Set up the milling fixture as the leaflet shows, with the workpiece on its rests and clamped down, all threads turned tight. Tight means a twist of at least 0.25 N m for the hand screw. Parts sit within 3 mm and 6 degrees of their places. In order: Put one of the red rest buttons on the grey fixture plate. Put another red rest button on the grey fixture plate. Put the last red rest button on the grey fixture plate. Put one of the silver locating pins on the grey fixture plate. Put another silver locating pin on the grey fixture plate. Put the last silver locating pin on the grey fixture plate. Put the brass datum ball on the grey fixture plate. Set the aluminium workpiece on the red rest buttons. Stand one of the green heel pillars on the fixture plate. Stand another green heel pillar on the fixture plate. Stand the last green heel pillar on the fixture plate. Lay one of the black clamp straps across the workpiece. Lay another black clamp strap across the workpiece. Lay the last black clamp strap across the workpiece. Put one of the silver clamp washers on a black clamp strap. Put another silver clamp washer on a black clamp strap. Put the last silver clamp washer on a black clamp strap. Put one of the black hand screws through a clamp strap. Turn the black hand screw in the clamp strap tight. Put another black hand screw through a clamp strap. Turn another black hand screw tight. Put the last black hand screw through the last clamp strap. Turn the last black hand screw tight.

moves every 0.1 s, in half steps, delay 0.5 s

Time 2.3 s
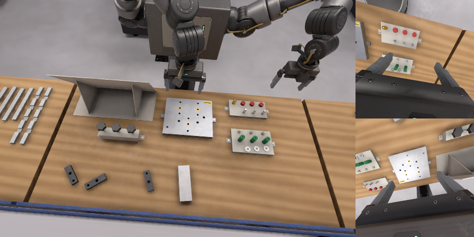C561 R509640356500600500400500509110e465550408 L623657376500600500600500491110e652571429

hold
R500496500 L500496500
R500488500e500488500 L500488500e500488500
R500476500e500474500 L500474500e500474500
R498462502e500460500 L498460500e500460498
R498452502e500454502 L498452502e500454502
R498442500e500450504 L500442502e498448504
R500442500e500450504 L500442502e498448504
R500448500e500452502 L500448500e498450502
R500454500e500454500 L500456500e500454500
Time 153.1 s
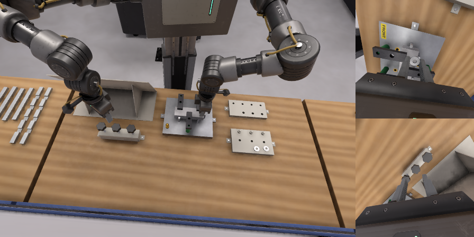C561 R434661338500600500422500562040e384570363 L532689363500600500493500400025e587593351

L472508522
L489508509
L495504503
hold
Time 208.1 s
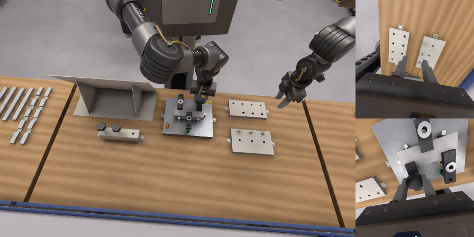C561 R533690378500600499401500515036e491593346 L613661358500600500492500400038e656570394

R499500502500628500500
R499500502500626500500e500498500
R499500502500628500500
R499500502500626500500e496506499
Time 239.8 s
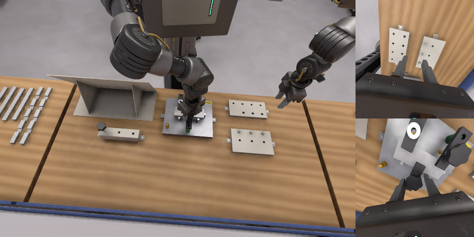C561 R520690356500600500575500567047e476581340 L613661358500600500492500400038e656571394

R500500500500372500500e498500499
R500500500500372500500
R500498500500380500482e498502499
R499500502500420500500
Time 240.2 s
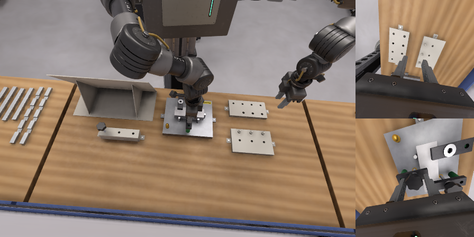C561 R520690356500600499497501600047e476581340 L613661358500600500492500400038e657571394

hold
R498500499500494500500
hold
hold
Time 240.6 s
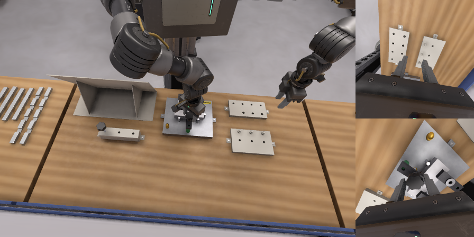C561 R520690356500600499422500562047e476581340 L613661358500600500492500400038e656571394

R501500498500508500500
R501500498500548500490
R500500500500594500500
R498500499500622500500
R498500499500628500500
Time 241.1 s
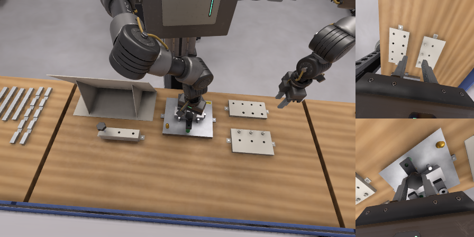C561 R520690356500600499409500541036e475581339 L613661358500600500492500400038e656571394

R498500499500628500500
R497500501500628500500
R497500501500628500500
R499500504501628498500
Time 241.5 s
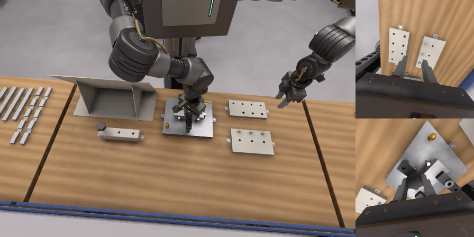C561 R520690356500600499433500574036e474583339 L613661358500600500492500400038e656571394

R499500504501628498500
R499500504500628500500e492520499
R499500504500628500500e494512500
R500500506500628500500e502498501
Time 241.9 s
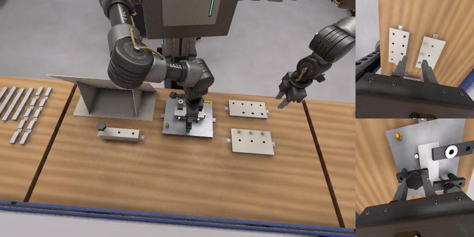C561 R520690356499600500513500599036e471589338 L613661358500600500492500400038e657571394

R500500506500626500500
R502500507500626500500e500502500
R503500505500628500500e500502500
R503500505500628500500
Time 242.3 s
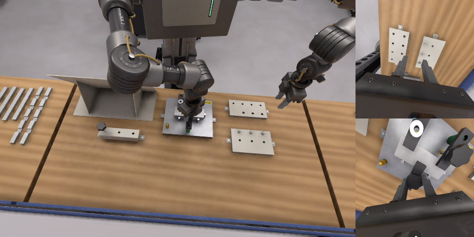C561 R520690355500600500585500553036e469595338 L613661358500600500492500400038e657571394

R504500506500628500500e500500500
R505500504500628500500e502496501
R505500504500628500500e502500501
R505500504498628499500e508492501
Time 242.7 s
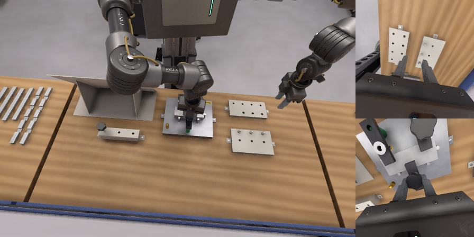C561 R519690355500600500595500470036e468595338 L613661358500600500492500400038e656571394

R506500502498628499500
R506500502500628500500
R506500500500630500500e504502501
R504500499500620500500e508490501
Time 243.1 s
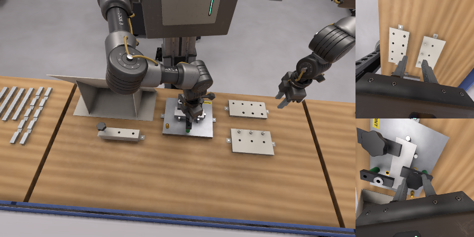C561 R519690355500600500538500407036e468595338 L612661358500600500492500400038e656571394

R504500499498580499500
R504500499498534499500
hold
hold
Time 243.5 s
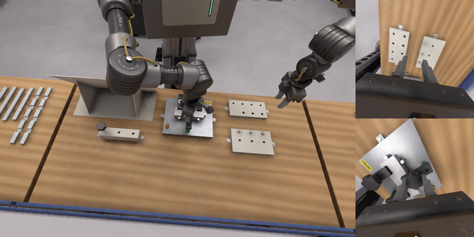C561 R519690356500600500454500411036e467597338 L613661358500600500492500400038e656571394

hold
R504500499500498500511
hold
hold
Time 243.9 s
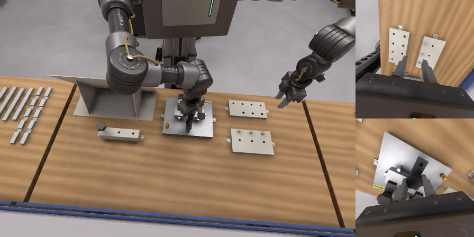C561 R519690356500600500419500442036e468596338 L613661358500600500492500400038e657571394

hold
R500500500498474499500
R500500500498428499500
R500500500500390500500
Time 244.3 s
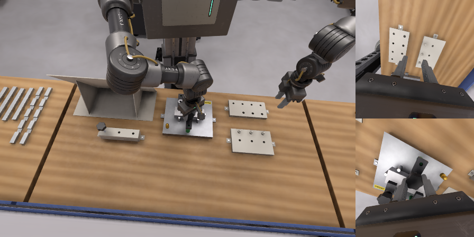C561 R519690356500600500418500442044e468596338 L613661358500600500492500400038e657571394

R500500500500372500500e508474501
R500500500500370500500
R499500502500370500500e514468502
R499500502500372500500
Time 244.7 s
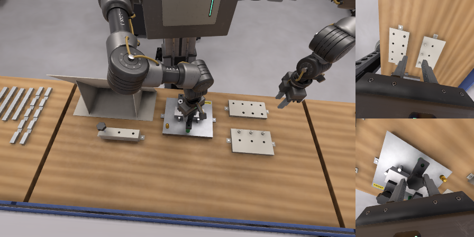C561 R520690356500600500425500433047e468596338 L613661358500600500492500400038e657571394

R500498500500372500500
R500498500500372500500e514468502
R500500500500372500500
R500498500500374500500
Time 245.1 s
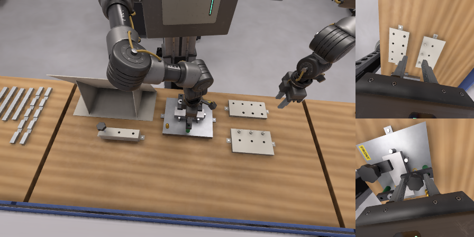C561 R520691356500600500501500400047e470591338 L613661358500600500492500400038e656570394

R499500502500372500500e517472505
R497500501500372500500e508488502
R497500501500372500500
R498500499500374500500e496508499
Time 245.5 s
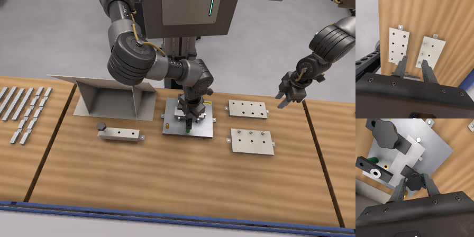C561 R520691356500600500577500437047e473586339 L613661358500600500492500400038e656571394

R500498500500372500500
R500500500500372500500e498506499
R500500500500372500500e498504499
R500500500501372498500
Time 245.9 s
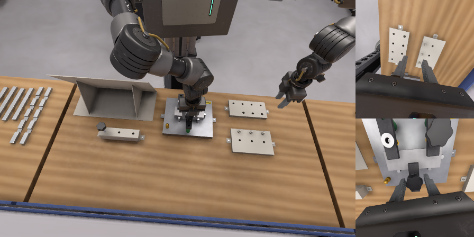C561 R520691356500600500598500518047e476581340 L613661358500600500492500400038e656571394

R498500499500372500500e498500499
R498500499500370500500
R500500500500372500500e500504500
R500498500500372500500
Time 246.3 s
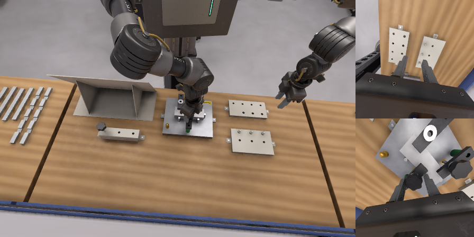C561 R520691356499600500549500587047e476581340 L613661358500600500492500400038e656571394

R500500500500372500500e500502500
R500500500500396500483e494510498
R498500499500446500500
R498500499500484500500
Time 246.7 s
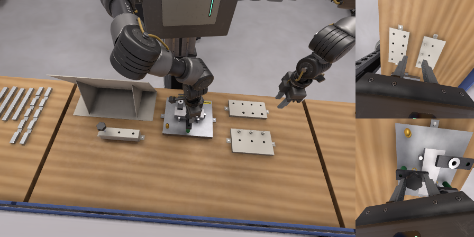C561 R520691356500600500465500594047e476582340 L613661358500600500492500400038e656571394

hold
hold
hold
R500500500500526500500
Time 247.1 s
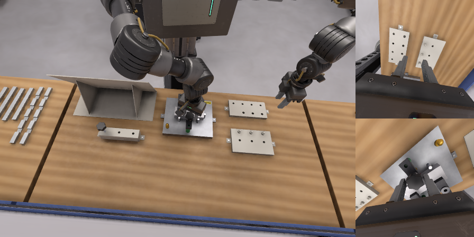C561 R520691356500600499410500543045e476582340 L613661358500600500492500400038e656571394

R500500500500572500490
R500500500500608500500
R500500500500624500500
R500500500500626500500
R499500502500626500500
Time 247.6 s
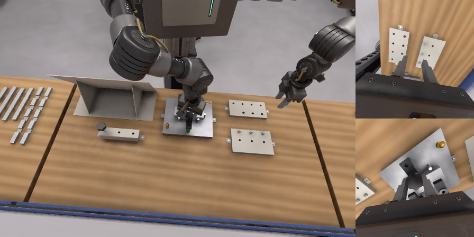C561 R520691356500600500409500541036e475582339 L613661358500600500492500400038e656571394

R499500502500626500500
R499500502500626500500e490524499
R499500504500624500500
R499500504500626500500
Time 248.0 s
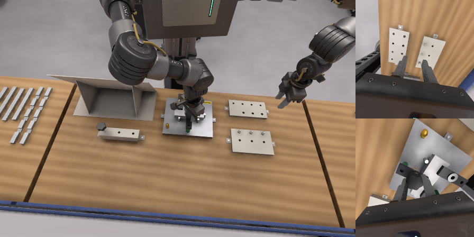C561 R520691356500600500449500586036e473586339 L613661358500600500492500400038e657571394

R499500504500626500500
R501500504500626500500e500504500
R501500504500624500500e500496500
R501500504500626500500
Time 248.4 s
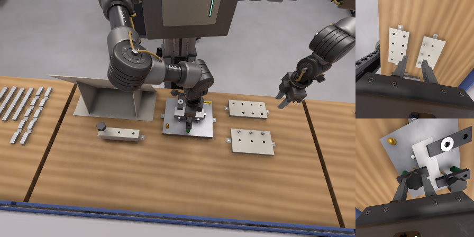C561 R520691356499600500532500595036e470592338 L613661358500600500492500400038e657571394

R503500505500626500500e500500500
R503500505500626500500e506494500
R503500505500626500500
R503500503500626500500e500500500
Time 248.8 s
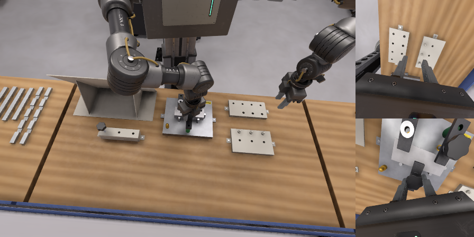C561 R520691355500600500593500538036e468596338 L613661358500600500492500400038e656571394

R505500504500626500500e504500501
R505500504500626500500e504498501
R505500504500626500500e504498501
R506500502500626500500
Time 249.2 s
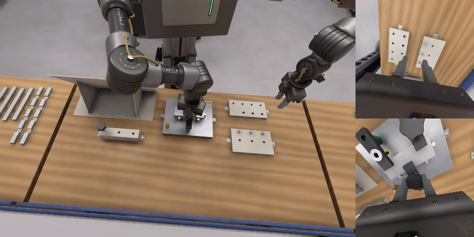C561 R519691355500600500589500455036e468595338 L612661358500600500492500400038e656571394

R506500502500600500500
R504500501500556500500
hold
hold
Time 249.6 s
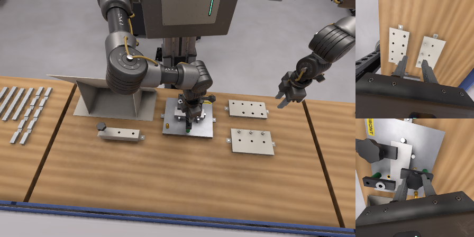C561 R519691356500600500525500403036e468596338 L612661358500600500492500400038e656571394

hold
R504500501500506500518
Re504494499
hold
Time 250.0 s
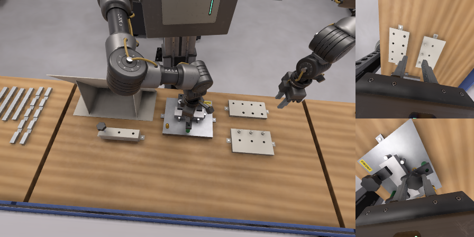C561 R519691356500600500462500407036e467598338 L613661358500600500492500400038e656570394

hold
R500498500
hold
R498488499e503482499
R500466500e505456497
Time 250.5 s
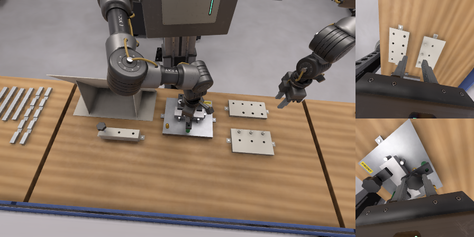C561 R520691356500600500460500408046e468597338 L613661358500600500492500400038e656571394

R493450496500484500500e495434496
R478446491500456500500e477434493
R454458479500430500500e451446490
R434474470500414500500e432458491
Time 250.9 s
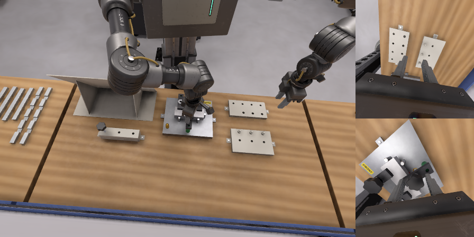C561 R520691356500600500459500409054e468597338 L613661358500600500492500400038e657571394

R423488465500412500500e424476495
R425496465500416500500e420490495
R428500469502416501500
R424500469500410500500
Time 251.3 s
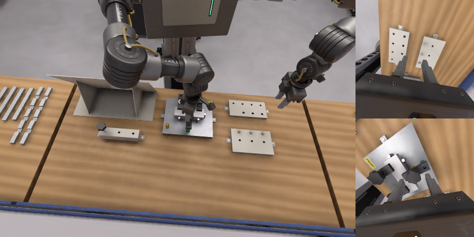C561 R519684355500600500465500406054e467586337 L613661358500600500492500400038e656571394

R416506473500404500500
R411502476500402500500
R408502479500402500500e420480514
R409502483500402500500e423478517
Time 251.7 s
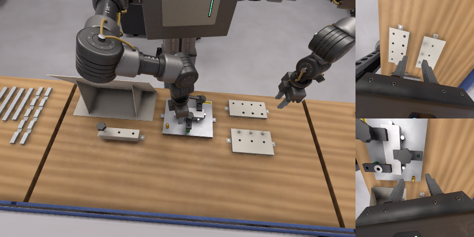C561 R505679349500600500527500404054e453581336 L612661358500600500492500400038e657571394

R407502487500402500500
R409502490500402500500
R407502495498402499500e412500531
R408502498498402499500e404516537
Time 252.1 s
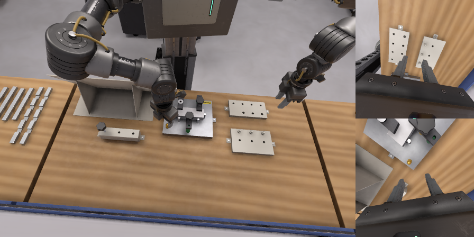C561 R489680343500600500579500439054e437579337 L613661358500600500492500400038e657571394

R407502502500402500500e407522542
R406504504499402502500
R410504505500404500500e417514549
R416502507500408500500e423514551
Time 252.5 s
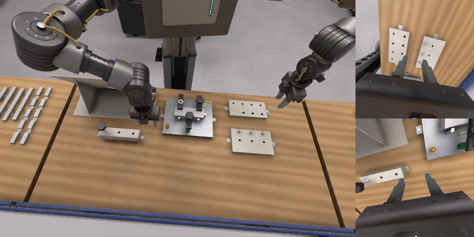C561 R471680340500600501600500501054e421576340 L613661358500600500492500400038e657571394

R417502509500410500500
R415504509500408500500e429514557
R408506511500424500500e426522567
R406510512500456500500e429518570
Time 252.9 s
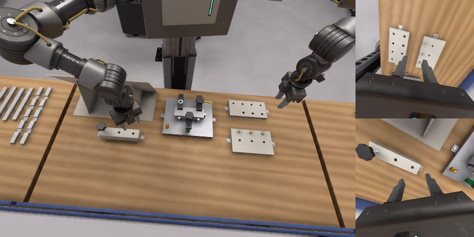C561 R453681339500600500578500562054e402578348 L613661358500600500492500400038e657571394

R421514510
R448514506
R473516504499500502500
R489510501
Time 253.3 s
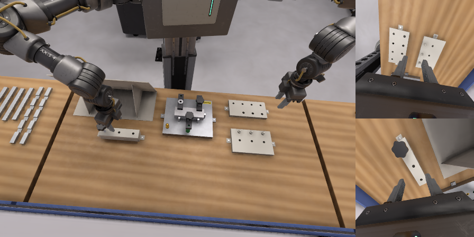C561 R436681341500600500527500596054e387581359 L613661358500600500492500400038e657571394

hold
hold
hold
hold
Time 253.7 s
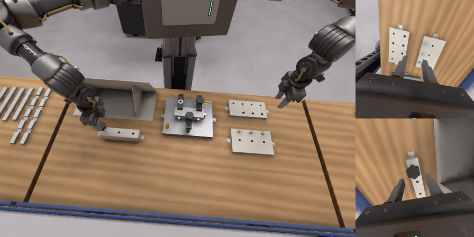C561 R420684342500600500507500600054e376584370 L612661358500600500492500400038e657571394

hold
R501512498
R501524496
R499532496
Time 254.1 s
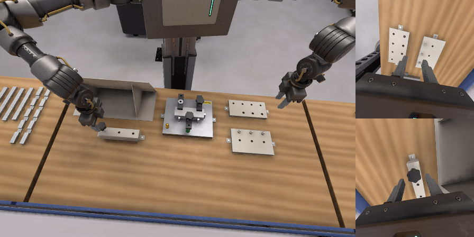C561 R419685342500600500507500600054e375585371 L613661358500600500492500400038e657571394

R499532497
R498528499
R500518500
R502508501
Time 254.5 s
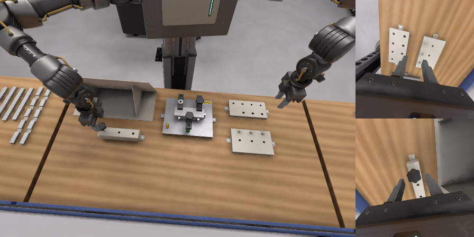C561 R419686342500600500507500600054e375585370 L613661358500600500492500400038e656571394

hold
hold
R500500500500500500460
R500500500500500500460
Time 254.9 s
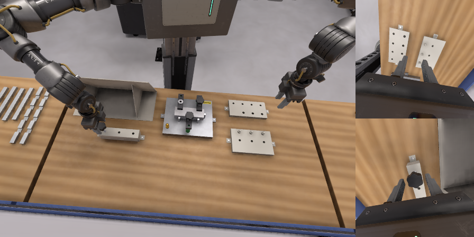C561 R419692342500600500507500600054e376588369 L613661358500600500492500400038e656571394

R500500500500500500460
R499500502500500500460
hold
hold
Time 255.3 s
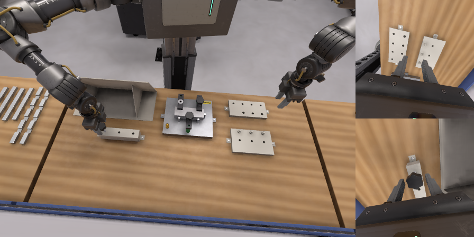C561 R419693342500600500507500600054e377589369 L613661358500600500492500400038e656571394

R500500500
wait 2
R500478500
R500454500500498500500
R503432499500494500500
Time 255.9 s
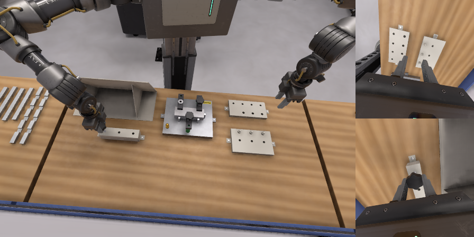C561 R419693342500600500507500600036e377589369 L613661358500600500492500400038e656571394

R513430500500488500500
R544438499500470500500
R577450495502452501500
R605466494502438501500
R618476492500434500500
R621484495500434500500
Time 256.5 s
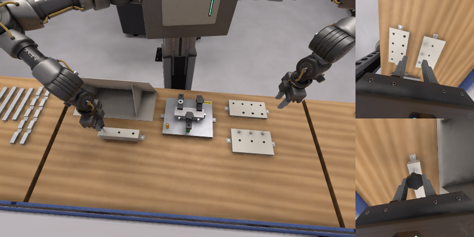C561 R419686342500600500506500600036e375585370 L613661358500600500492500400038e656571394

R617488495500436500500e599484427
R618490500500434500500e606484431
R618488504500434500500e610486439
R622488514501434498500e611488447
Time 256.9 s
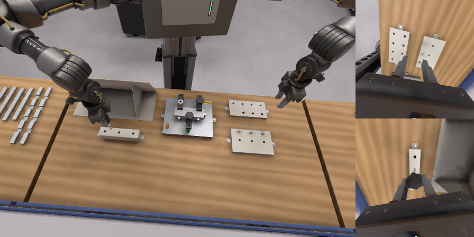C561 R432675341500600500478500597036e382580363 L612661358500600500492500400038e656571394

R622488520501432498500
R616488533500434500500
R612488544500434500500
R605488559500434500500
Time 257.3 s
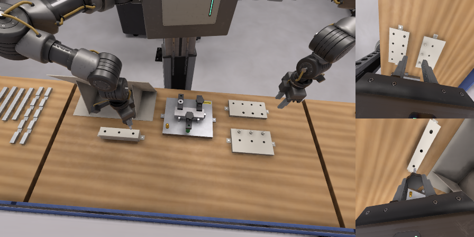C561 R455673341499600500437500578036e402577348 L613661358500600500492500400038e656571394

R594488568500434500500
R574488572501442498500
R555490570501450498500e584488502
R542492566500458500500
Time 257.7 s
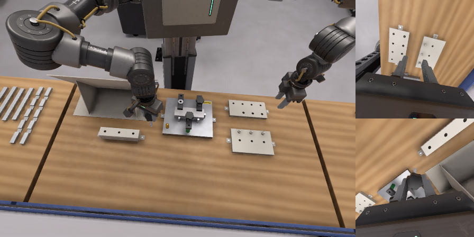C561 R479671345500600500409500542036e425575339 L613661358500600500492500400038e656571394

R534496563500462500500
R536498570502470501500
R539502575502478501500
R530508558
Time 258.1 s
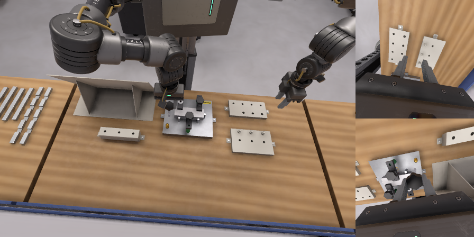C561 R497668357500600499400500499036e447573336 L613661358500600500492500400038e656571394

R518512535500496500500
R507510517
R501506509
R499504502
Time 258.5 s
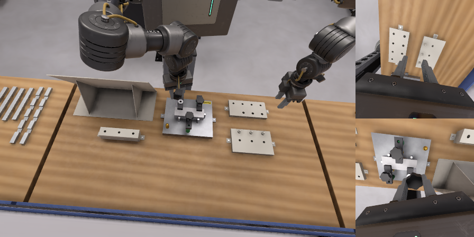C561 R505667371500600499404500473036e462572338 L613661358500600500492500400038e656571394

hold
R500500500
hold
hold
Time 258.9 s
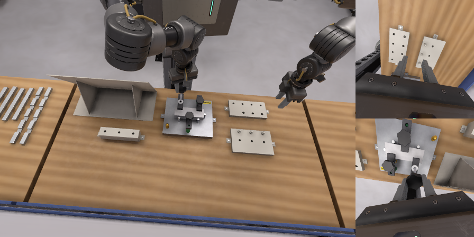C561 R510669379500600499405499468036e473574339 L613661358500600500492500400038e656571394

R498508499501500498500
R498516499
R497518501501500498500
R499514502
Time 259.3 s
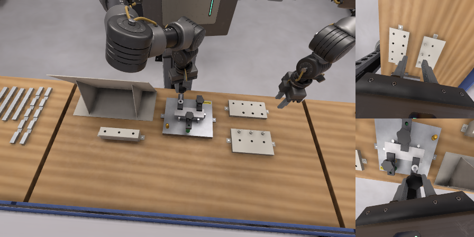C561 R510670380500600500405500468036e473575339 L613661358500600500492500400038e656571394

R499512502
R500512500
R500512500
R500514500
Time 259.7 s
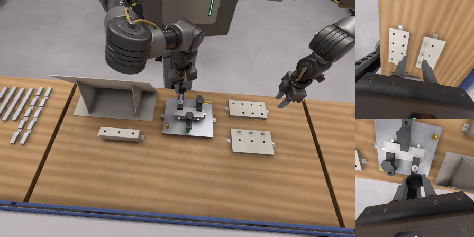C561 R509671380500600500405500468036e472577339 L613661358500600500492500400038e656571394

R500510500
hold
hold
hold
